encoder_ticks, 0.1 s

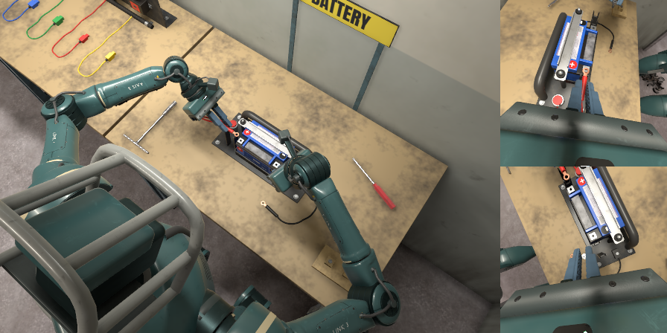R joints 56 29 -57 109 -110 85 -9, 440 -22 936, 11 44 -89, 97 -24 0, 9. L joints 50 55 -54 93 -72 70 -66, 474 190 905, 1 -71 -70, -100 -1 0, 9. Torso joints 389. Base. Camera 115 -216 1861, 29 26 -92, 61 -79 -4
2691,2380,1394,3287,797,3012,1944,9,2611,2671,1433,3102,1234,2847,1297,9,389,0,0,2048

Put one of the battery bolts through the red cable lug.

2738,2262,1360,3156,812,3006,1848,0,2611,2672,1434,3102,1234,2847,1296,0,389,0,0,2048
